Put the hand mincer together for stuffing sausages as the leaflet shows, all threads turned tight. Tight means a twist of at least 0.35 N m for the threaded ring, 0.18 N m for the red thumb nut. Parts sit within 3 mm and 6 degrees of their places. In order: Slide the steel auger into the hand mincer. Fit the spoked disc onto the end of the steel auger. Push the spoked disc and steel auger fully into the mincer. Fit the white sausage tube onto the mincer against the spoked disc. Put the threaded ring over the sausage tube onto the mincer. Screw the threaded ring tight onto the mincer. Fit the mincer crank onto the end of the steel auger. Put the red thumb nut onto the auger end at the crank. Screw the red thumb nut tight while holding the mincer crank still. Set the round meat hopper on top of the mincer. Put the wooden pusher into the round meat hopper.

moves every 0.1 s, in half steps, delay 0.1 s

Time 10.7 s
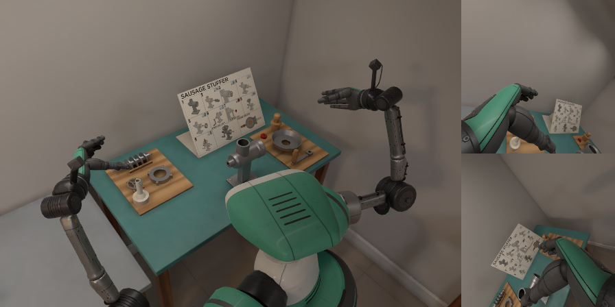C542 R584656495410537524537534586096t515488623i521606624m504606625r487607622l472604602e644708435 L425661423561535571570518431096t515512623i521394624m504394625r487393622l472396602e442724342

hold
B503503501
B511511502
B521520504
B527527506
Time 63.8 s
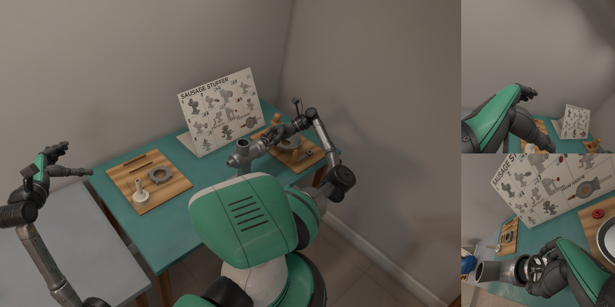C542 R546729521436526427445551566038t515511625i515583625m506545563r490543556l478542550e604719457 L402661416559535573572518433096t515512623i521394624m504394625r487393622l472396602e422724336

Rt501507500i501492500
Rt501500500i499500500
Rt500499500i499500500
Rt501498500i500501500
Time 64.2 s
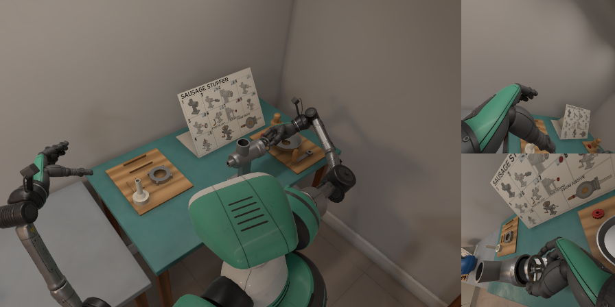C542 R546729521436526427445551566040t515510625i514584625m506545563r490543556l478542550e604719457 L402661416559535573572518433096t515512623i521394624m504394625r487393622l472396602e422724336

Rt500498500i500501500
Rt500497500i500502500
Rt500493500i500507500m500499504r500498504l500498503
Rm500498507r500499504l500499503
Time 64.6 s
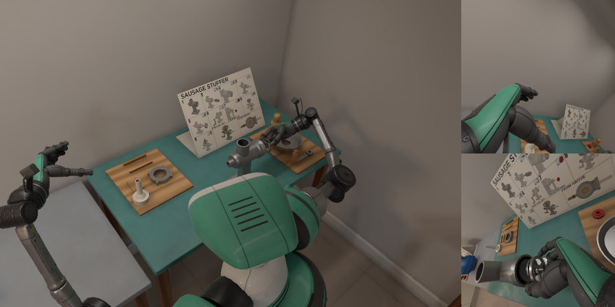C542 R546729521437526427445551566045t515506625i514587625m506545564r490543556l478542551e604719457 L402661416559535573572518433096t515512623i521394624m504394625r487393622l472396602e422724336

Ri501504500m500498507r500498507l501498505
Rm500500506r500500504l501499503
R516500500500504502500m500500505r500500504l501498503
R540498501496510506500r500500502l501499503
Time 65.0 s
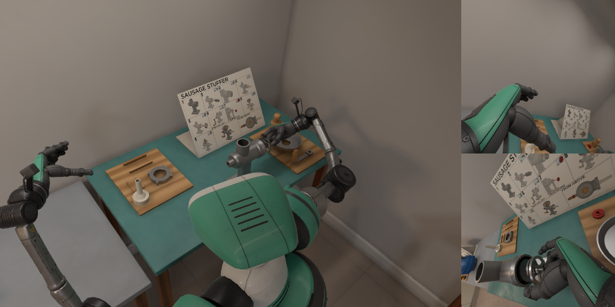C542 R546729521436526427445551566051t515502625i515591626m506543571r490541562l478540556e604719457 L402662416559535573572518433096t515512623i521394624m504394625r487393622l472396602e422724336

R552496490494516512500r500500502
R545494471492522516500r500500502
R523494459492518514500l500500501e528544439
R497496466r500499501l500500501e515530460
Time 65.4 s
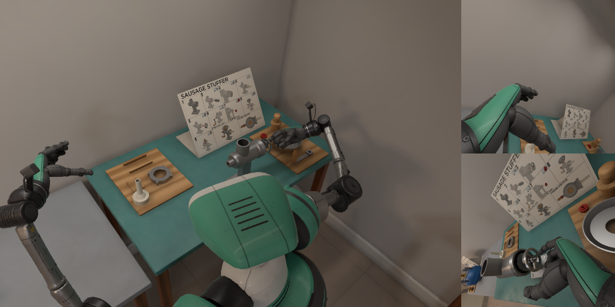C542 R555727516424515436450550571050t515502625i515591626m506543574r490541565l479539558e611726446 L403661416559535573572518433096t515512623i521394624m504394625r487393622l472396602e422724336

R479500477498502502500e507516478
R473500479e506512484
R473496479
R475494479
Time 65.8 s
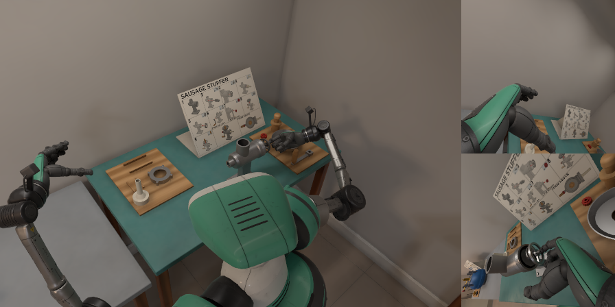C542 R551727512423514438451550572053t515502625i514596625m506543574r490540566l479539559e612729442 L402662417559535573572518433096t515512623i521394624m504394625r487393622l472396602e422724336

R475492477i501494501
R479492483i501495501
R482494487
R479498483i501495501
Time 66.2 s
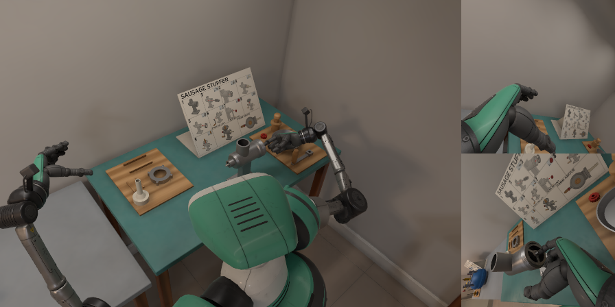C542 R546726508423514437451550571051t515502625i515592625m506543574r490540566l479539559e613730440 L402661416559535573572518433096t515512623i521394624m504394625r487393622l472396602e422724336

R477500481
R477500481i501496500
R484498485
R492498490
